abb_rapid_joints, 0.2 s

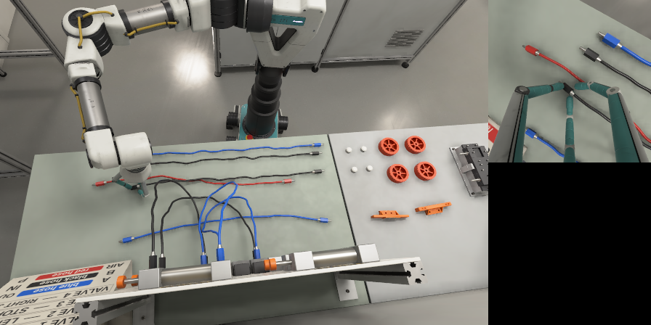R joints 104 66 -104 91 -103 88 104, 554 -452 17, 6 -27 -96, -19 94 -28, 26, tips 0 -21 200, 16 9 200, -16 10 199. Torso joints 291. Base. Camera 797 -125 904, -38 3 -93, -6 100 6
MoveAbsJ [103.8,66.4,-103.7,91.1,-102.6,87.9,103.7], vmax, fine, tool0;
g_MoveTo 26.0;
Set_thumb [0.0,-20.8,200.2];
Set_index [16.3,9.1,199.5];
Set_middle [-16.2,9.5,199.5];
Set_torso [291.2];
Set_base [0.0,0.0,0.0];

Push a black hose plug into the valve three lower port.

MoveAbsJ [104.1,64.7,-106.0,93.8,-107.9,89.0,108.5], vmax, fine, tool0;
g_MoveTo 20.1;
Set_thumb [0.0,-19.8,200.2];
Set_index [11.3,7.1,199.5];
Set_middle [-12.2,6.5,199.5];
Set_base [0.1,0.2,0.0];
